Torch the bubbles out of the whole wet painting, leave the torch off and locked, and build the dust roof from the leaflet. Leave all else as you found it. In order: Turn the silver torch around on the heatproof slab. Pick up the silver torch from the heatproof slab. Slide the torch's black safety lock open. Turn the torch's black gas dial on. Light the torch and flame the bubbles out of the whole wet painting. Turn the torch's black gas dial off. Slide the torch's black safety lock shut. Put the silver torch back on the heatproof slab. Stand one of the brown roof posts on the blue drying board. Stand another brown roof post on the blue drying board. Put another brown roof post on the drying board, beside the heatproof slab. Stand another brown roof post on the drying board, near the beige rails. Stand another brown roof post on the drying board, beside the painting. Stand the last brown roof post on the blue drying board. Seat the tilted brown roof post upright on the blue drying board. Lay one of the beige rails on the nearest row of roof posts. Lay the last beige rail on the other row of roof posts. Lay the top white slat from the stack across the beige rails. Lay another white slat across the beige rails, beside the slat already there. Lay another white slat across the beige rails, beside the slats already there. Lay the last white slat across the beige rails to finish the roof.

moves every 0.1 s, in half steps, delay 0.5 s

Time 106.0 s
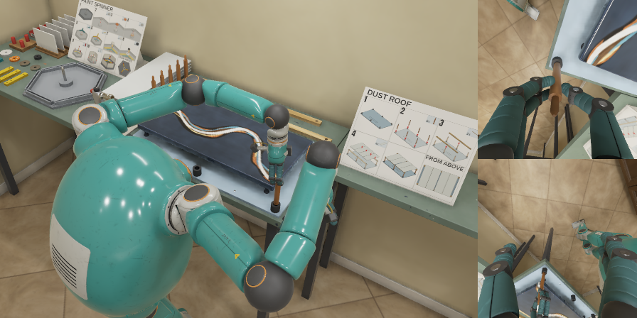C540 R557716439500600501409500459126t500425646i512574647m488574647e527684376 L547747517511599496527501596008t500513645i512488646m488488646e479695560

L500512500
L500524500
L500528500
L500524500t500495498i500503499m500505498
L500514500t500498500i500501500m500502500
Lt500501500i500499500m500499500
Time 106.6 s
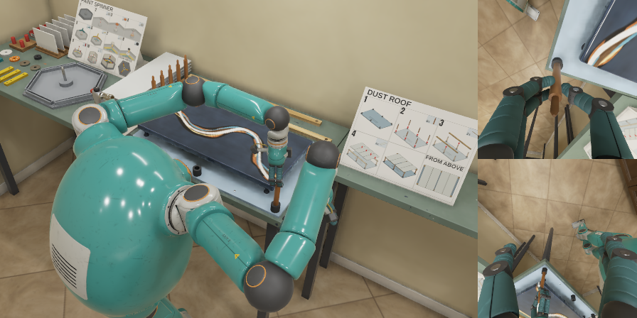C540 R557716439500600501409500459126t500425646i512574647m488574647e527684376 L547748517510599496527501596008t500513645i512488646m488488646e479696560

L500502500t500502500i500498500m500498500
L500502500t500503500i500496500m500497500
Lt500504500i500495500m500496500
Lt500506500i500493500m500494500
hold
